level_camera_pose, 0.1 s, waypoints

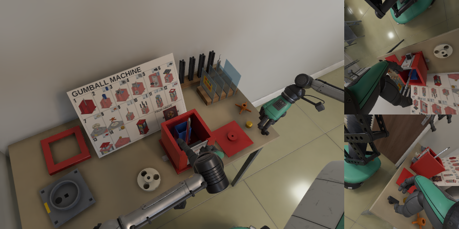R 406 858 524, -1 100 -1, -85 -1 -53, 38, tips 15 20 124, 24 73 125, 6 73 125, -10 40 66, -21 39 59. L 62 652 313, -41 44 80, -63 -77 10, 81, tips 15 1 124, 24 -95 126, 6 -95 125, -10 -40 66, -21 -40 59. Base. Camera 925, 1 83 56, 100 -1 0
R602715381499600499415499447038t500500500i500500500m500500500r500500500l500500500 L515663328459544580437423510081t500500500i500500500m500500500r500500500l500500500 B500500500

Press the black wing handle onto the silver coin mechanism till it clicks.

R602715381500600500415500447039t500499500i500501500m500499500r500499500 L511657326460551576426433505082t500501500i500499500l501500499
